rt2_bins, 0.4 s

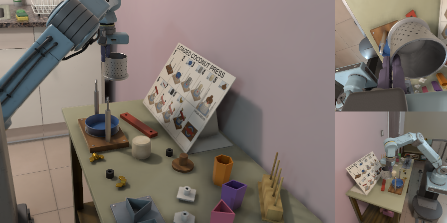R 422 -437 245, 1 1 -100, -10 -99 -1, 3. Camera -684 -166 612, 81 -39 -44, -39 -92 8

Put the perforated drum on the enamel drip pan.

0 76 167 146 127 128 115 255
